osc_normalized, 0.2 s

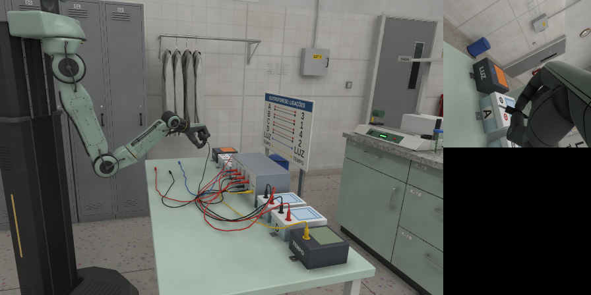R 504 432 144, 49 24 -84, 17 92 36, 0, tips 23 45 129, 24 69 131, 8 53 78, -13 51 68. Base. Camera 874 -1022 528, -18 95 -25, 98 20 3

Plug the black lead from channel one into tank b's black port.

[0.148, 0.019, 0.005, -0.075, -0.275, 0.112, 1.00, 0.000, 0.008, -0.005, 0.000, 0.000, 0.000, 0.000, 0.006, -0.006, 0.000, 0.000, 0.000, 0.000, 0.000, 0.000]
